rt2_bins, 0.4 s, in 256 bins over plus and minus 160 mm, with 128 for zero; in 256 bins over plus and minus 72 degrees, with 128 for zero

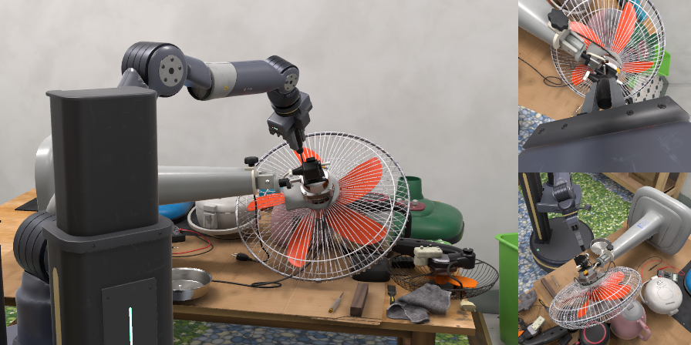R 242 -667 368, 37 -54 -76, 12 -78 61, 21. Camera -1120 416 683, 79 -57 -22, -58 -82 1

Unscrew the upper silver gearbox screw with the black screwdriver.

0 128 129 128 179 96 49 254
